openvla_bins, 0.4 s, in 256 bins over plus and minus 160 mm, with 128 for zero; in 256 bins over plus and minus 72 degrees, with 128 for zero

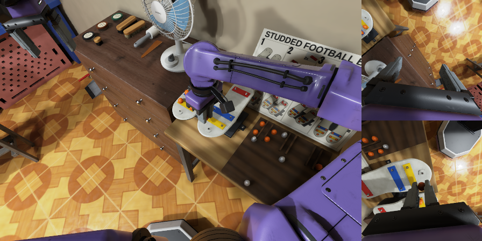R 75 -14 573, 13 55 82, -72 63 -31, 18. L -346 -196 503, 13 55 83, -99 15 5, 94. Base. Camera 681, -13 -55 -83

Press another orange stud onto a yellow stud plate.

90 107 149 128 128 128 0 128 128 128 128 128 128 255 128 128 128
